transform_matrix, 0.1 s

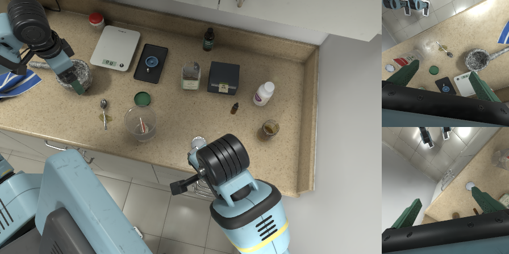R 433 20 329, 0 0 -100, 0 100 0, 110. L 323 496 318, 0 0 -100, 0 100 0, 110. Base. Camera 304 -12 962, 27 24 -93, 76 -65 5
right matrix: -1.000 0.000 0.004 0.433 0.000 1.000 0.002 0.020 -0.004 0.002 -1.000 0.329; gripper: 0.110
left matrix: -1.000 -0.001 0.000 0.323 -0.001 1.000 0.002 0.496 0.000 0.002 -1.000 0.318; gripper: 0.110
base: 0.000 0.000 0.000

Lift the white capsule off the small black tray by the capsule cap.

right matrix: -1.000 0.000 0.003 0.433 0.000 1.000 0.002 0.019 -0.003 0.002 -1.000 0.329
left matrix: -1.000 -0.001 0.003 0.323 -0.001 1.000 0.002 0.495 -0.003 0.002 -1.000 0.319
base: -0.011 0.017 -0.078
